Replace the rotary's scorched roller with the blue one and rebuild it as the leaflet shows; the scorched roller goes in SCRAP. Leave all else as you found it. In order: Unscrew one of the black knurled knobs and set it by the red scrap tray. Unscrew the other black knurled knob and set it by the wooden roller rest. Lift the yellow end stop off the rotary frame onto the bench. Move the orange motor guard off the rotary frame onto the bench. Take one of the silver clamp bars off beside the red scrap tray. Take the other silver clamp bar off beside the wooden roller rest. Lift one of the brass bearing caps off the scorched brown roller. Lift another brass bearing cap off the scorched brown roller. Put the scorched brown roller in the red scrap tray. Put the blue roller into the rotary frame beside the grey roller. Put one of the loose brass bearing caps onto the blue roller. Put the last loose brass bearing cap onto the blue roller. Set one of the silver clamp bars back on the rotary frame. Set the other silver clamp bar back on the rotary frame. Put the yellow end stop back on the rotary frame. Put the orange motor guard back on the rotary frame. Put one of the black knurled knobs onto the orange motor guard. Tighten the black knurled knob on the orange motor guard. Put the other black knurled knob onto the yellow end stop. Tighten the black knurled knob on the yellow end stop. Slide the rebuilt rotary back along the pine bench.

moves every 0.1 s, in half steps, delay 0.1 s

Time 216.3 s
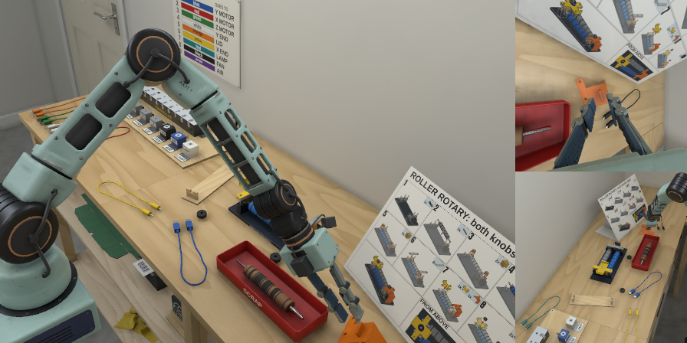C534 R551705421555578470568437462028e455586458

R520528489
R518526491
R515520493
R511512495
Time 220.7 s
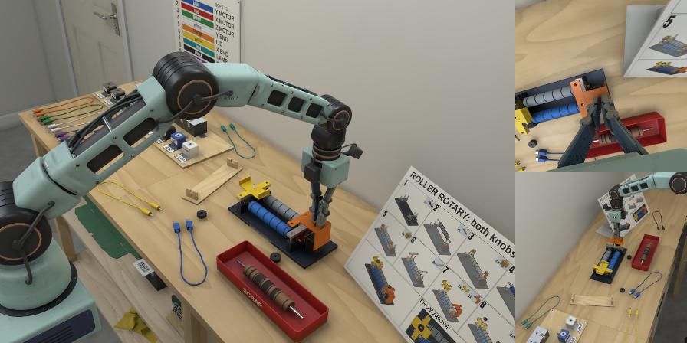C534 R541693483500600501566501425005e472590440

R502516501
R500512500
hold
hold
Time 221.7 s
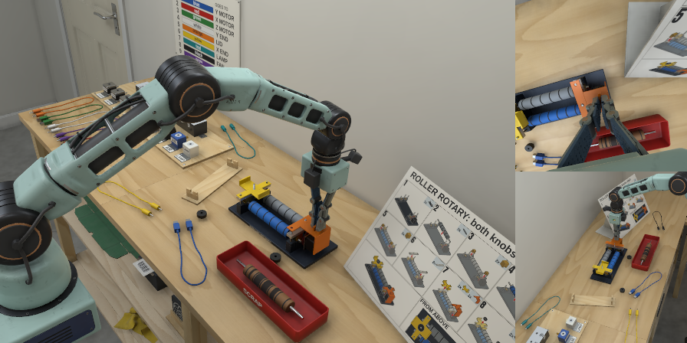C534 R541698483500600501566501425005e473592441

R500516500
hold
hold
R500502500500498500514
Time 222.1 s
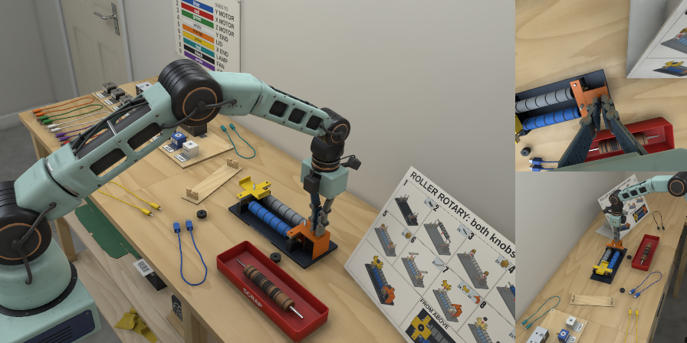C534 R541701483500600501566501425005e474594441

hold
hold
hold
hold
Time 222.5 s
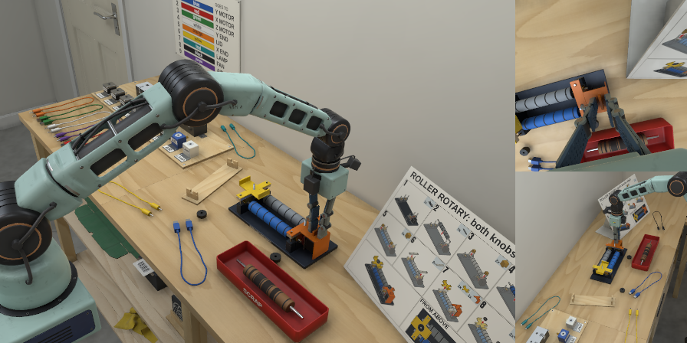C534 R541702483500600501566501425019e474594441

R500478500
R496460499500502500522
R471460492
R443478485500500500500
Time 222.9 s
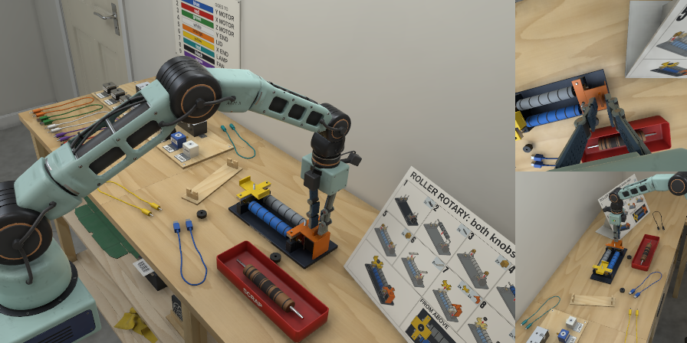C534 R541697483500600501566501425020e473592440

R423502481
R414524480
R419540480
R434544483
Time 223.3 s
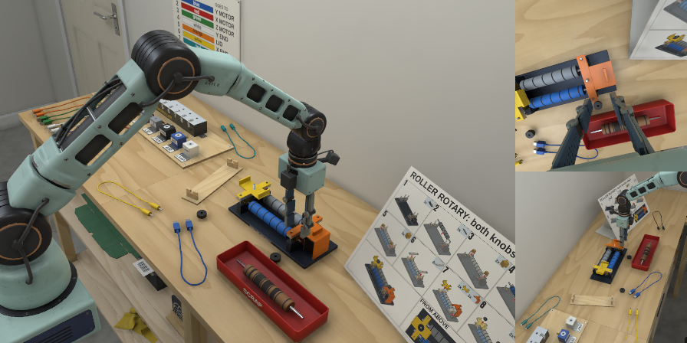C534 R525697479500600501566500425042e464579438

R458546488
R482542495
R494532498
R500518500
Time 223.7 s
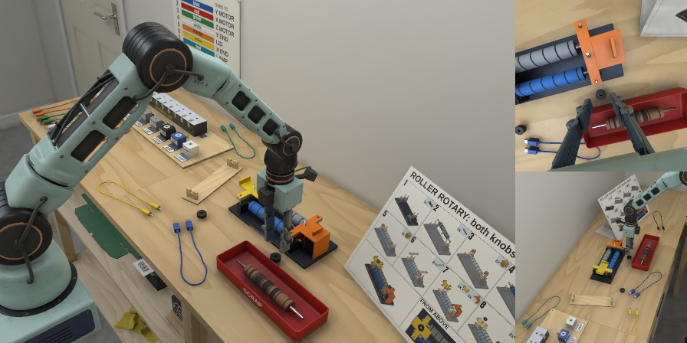C534 R515707476500600501566500425042e462578438

R500508500
hold
hold
hold
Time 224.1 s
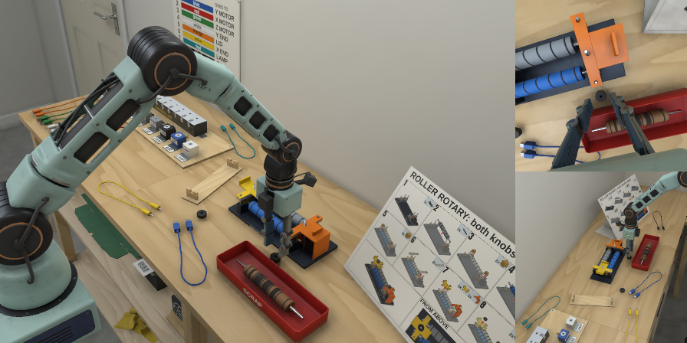C534 R515709476500600501566501425042e463579439

R499514502
R499528502
R500534500
R500532500
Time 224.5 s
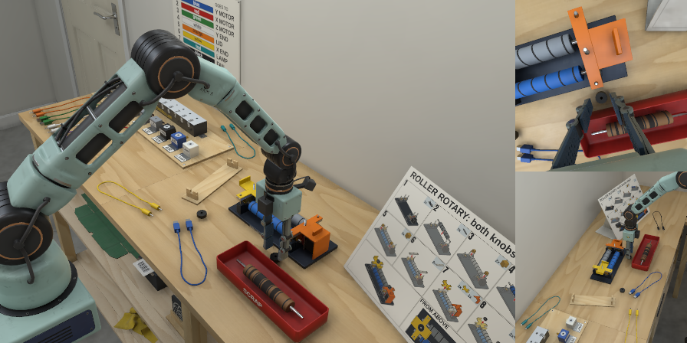C534 R515713477500600501566501425042e464581440

R500526500
R500518500
R500508500
hold
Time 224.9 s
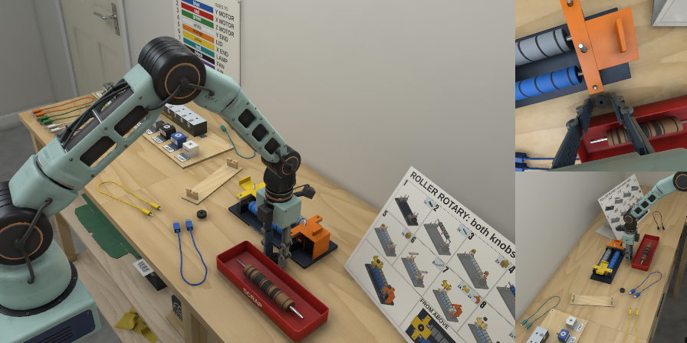C534 R515718477500600501566501425042e467584441

hold
R500500500500500500460
R500500500500500500460
R500500500500500500461
hold
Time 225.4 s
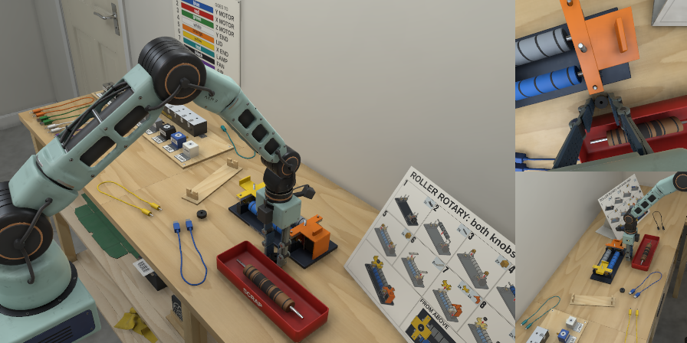C534 R515718477500600501566501425028e467584441

hold
hold
hold
hold
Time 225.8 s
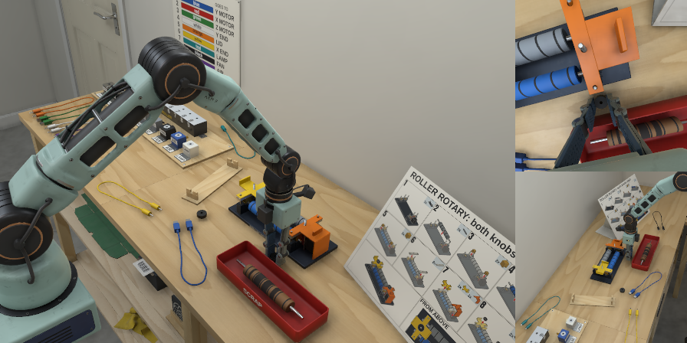C534 R515718477500600501566501425026e467584441

R500480500500490500500
R500460500500476500500
R500446500500450500500
R500442500500426500500
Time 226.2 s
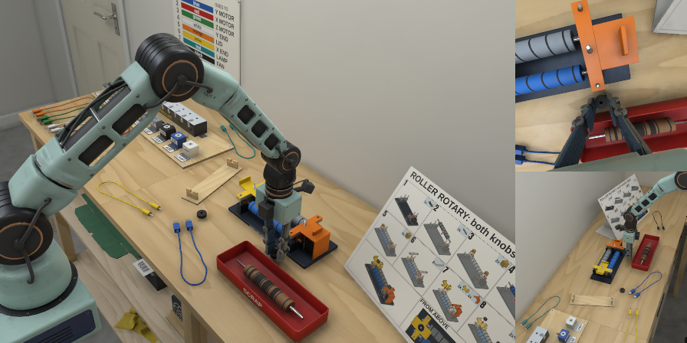C534 R515715477500600501570500429026e465582439

R502440501499414502500
R504438501497410501500
R507436505500408500500
R508438506500408500500
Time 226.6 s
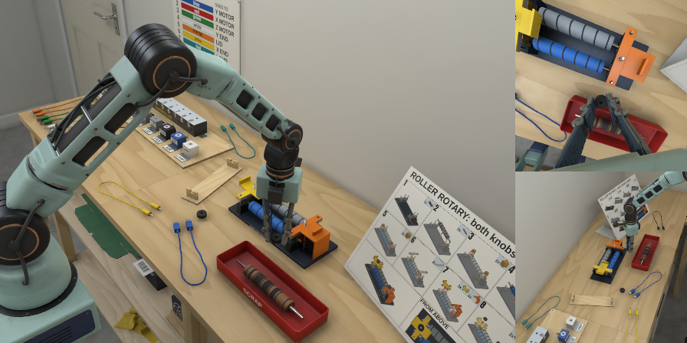C534 R515702477500600500597500477026e464576431

R515440510500408500500
R520444516499408502500
R530456523499408502500
R540472530500408500500
